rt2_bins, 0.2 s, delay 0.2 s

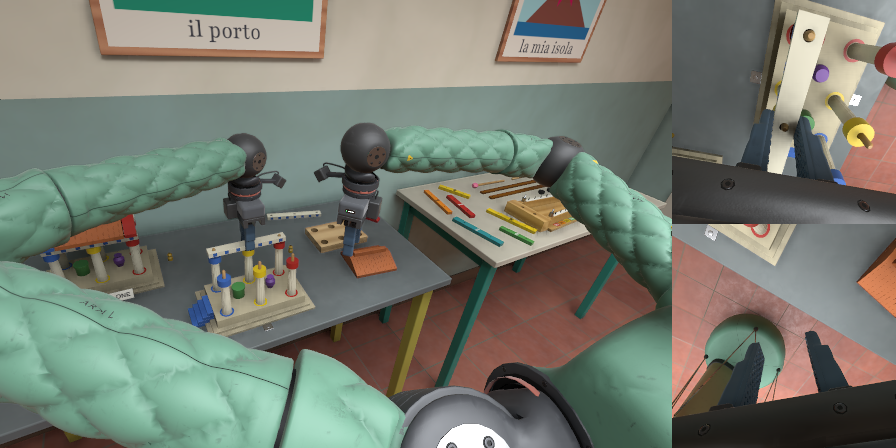R 544 202 211, 0 0 -100, 87 -50 0, 42. L 657 412 149, 0 0 -100, -96 -29 0, 21. Camera -58 411 651, 82 -23 -53, -21 -97 9

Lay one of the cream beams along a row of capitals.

0 128 128 128 128 128 128 165 128 128 127 128 128 128 171
